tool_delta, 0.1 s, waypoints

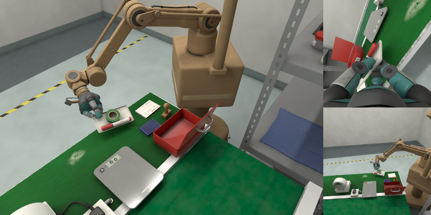R -277 719 711, 58 35 -73, -22 93 28, 2, tips 0 -14 120, 8 5 119, -9 5 119. Camera 783, 0 68 73, 100 0 0

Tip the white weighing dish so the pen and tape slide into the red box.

R503450519502491497498t500514490i485492487m516491486
